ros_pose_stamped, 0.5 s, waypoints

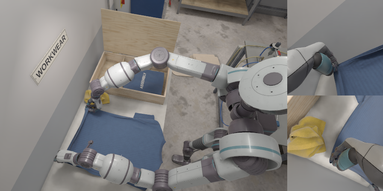R 941 -70 966, 76 19 -61, -64 13 -76, 0, tips 22 55 151, 37 65 154, 6 66 153. L 944 315 970, 34 5 -94, -93 -12 -34, 0, tips 21 -55 151, 29 -70 154, 5 -68 153. Base. Camera 481 499 2146, 5 -54 -84, -98 -19 6
right_pose: {position: {x: 0.9410, y: -0.0699, z: 0.9659}, orientation: {x: -0.624, y: 0.646, z: -0.218, w: 0.381}}
right_gripper: {position: 0.0000}
right_thumb: {thumb_x: 0.0222, thumb_y: 0.0554, thumb_z: 0.1507}
right_index: {index_x: 0.0367, index_y: 0.0654, index_z: 0.1537}
right_middle: {middle_x: 0.0060, middle_y: 0.0663, middle_z: 0.1531}
left_pose: {position: {x: 0.9436, y: 0.3154, z: 0.9697}, orientation: {x: -0.740, y: 0.650, z: -0.112, w: 0.131}}
left_gripper: {position: 0.0000}
left_thumb: {thumb_x: 0.0213, thumb_y: -0.0546, thumb_z: 0.1507}
left_index: {index_x: 0.0290, index_y: -0.0700, index_z: 0.1544}
left_middle: {middle_x: 0.0050, middle_y: -0.0682, middle_z: 0.1526}
base: {forward: 0.0000, left: 0.0000, turn_left: 0.000}

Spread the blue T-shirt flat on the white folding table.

right_pose: {position: {x: 0.9398, y: -0.0694, z: 0.9675}, orientation: {x: -0.624, y: 0.646, z: -0.218, w: 0.382}}
right_thumb: {thumb_x: 0.0254, thumb_y: 0.0808, thumb_z: 0.1381}
right_index: {index_x: 0.0292, index_y: 0.0470, index_z: 0.1449}
right_middle: {middle_x: 0.0070, middle_y: 0.0571, middle_z: 0.1485}
left_pose: {position: {x: 0.9417, y: 0.3155, z: 0.9716}, orientation: {x: -0.740, y: 0.650, z: -0.112, w: 0.131}}
left_thumb: {thumb_x: 0.0252, thumb_y: -0.0804, thumb_z: 0.1386}
left_index: {index_x: 0.0289, index_y: -0.0486, index_z: 0.1444}
left_middle: {middle_x: 0.0060, middle_y: -0.0608, middle_z: 0.1488}
